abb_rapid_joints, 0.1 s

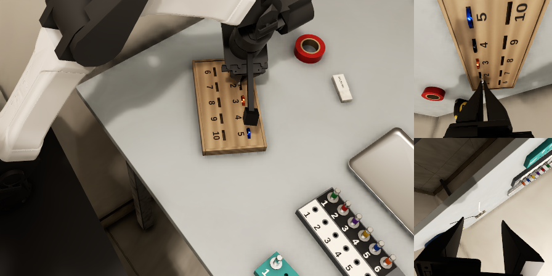R joints -40 -46 172 3 49 17, 282 -328 92, 87 13 -48, 24 75 62, 75. L joints 2 37 83 49 113 66, 509 312 51, 18 38 -91, -91 41 -1, 3. Camera 134 -119 831, 29 39 -87, 86 -51 5
T_ROB_R: MoveAbsJ [-39.6,-45.5,171.9,3.0,49.5,17.0], vmax, fine, tool0;
T_ROB_R: g_MoveTo 75.0;
T_ROB_L: MoveAbsJ [2.1,37.4,83.1,49.2,112.5,65.8], vmax, fine, tool0;
T_ROB_L: g_MoveTo 3.4;

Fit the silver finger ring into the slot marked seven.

T_ROB_L: MoveAbsJ [1.1,32.8,89.3,47.5,112.4,64.7], vmax, fine, tool0;
T_ROB_L: g_MoveTo 0.0;
